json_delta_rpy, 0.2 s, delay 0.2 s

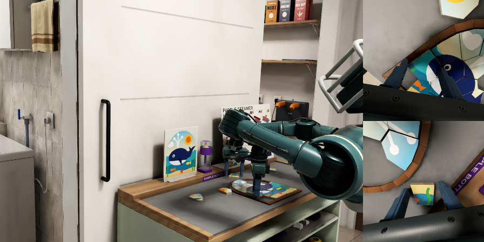R 625 -128 33, 1 -1 -100, 73 68 0, 59. L 420 1 35, 1 0 -100, 62 -79 0, 61. Base. Camera -336 1215 520, 69 -71 -15, -71 -70 4

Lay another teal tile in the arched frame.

{"right": {"position": {"x": -0.1, "y": 0.1, "z": -0.4}, "rotation": {"roll": 0.2, "pitch": -0.4, "yaw": 0.0}, "grip": 0.37}, "left": {"position": {"x": 0.2, "y": -0.7, "z": -0.8}, "grip": 0.69}}
